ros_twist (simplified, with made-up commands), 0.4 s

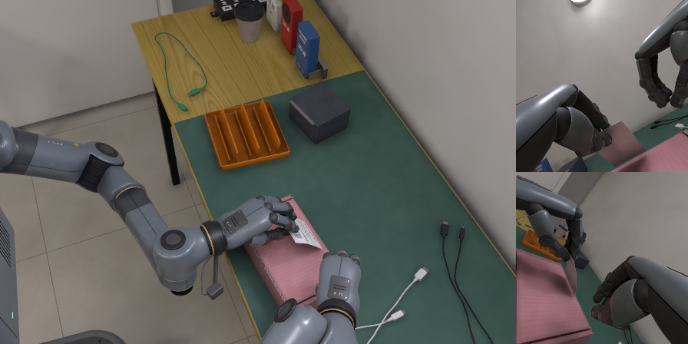R 671 -131 908, 25 44 -87, 43 75 50, 3, tips 17 37 124, 24 56 124, 6 57 125, -13 57 121. L 624 -22 921, 76 10 -65, -63 -16 -76, 0, tips 17 -39 123, 24 -53 125, 6 -54 124, -13 -50 121. Base. Camera 402 -571 1861, 17 58 -79, 96 -28 0

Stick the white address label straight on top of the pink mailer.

right_twist: {linear: {x: 0.000, y: 0.000, z: 0.000}, angular: {x: 0.00, y: 0.00, z: 0.00}}
right_gripper: {position: 0.003}
right_thumb: {thumb_x: 0.000, thumb_y: 0.000, thumb_z: 0.000}
right_index: {index_x: 0.000, index_y: 0.000, index_z: 0.000}
right_middle: {middle_x: 0.000, middle_y: 0.000, middle_z: 0.000}
right_ring: {ring_x: 0.000, ring_y: 0.000, ring_z: 0.000}
left_twist: {linear: {x: -0.017, y: -0.002, z: -0.046}, angular: {x: -0.02, y: 0.00, z: -0.04}}
left_gripper: {position: 0.000}
left_thumb: {thumb_x: 0.000, thumb_y: 0.000, thumb_z: 0.000}
left_index: {index_x: 0.000, index_y: 0.000, index_z: 0.000}
left_middle: {middle_x: 0.000, middle_y: 0.000, middle_z: 0.000}
left_ring: {ring_x: 0.000, ring_y: 0.000, ring_z: 0.000}
cmd_vel: {linear: {x: 0.000, y: 0.000}, angular: {z: 0.000}}
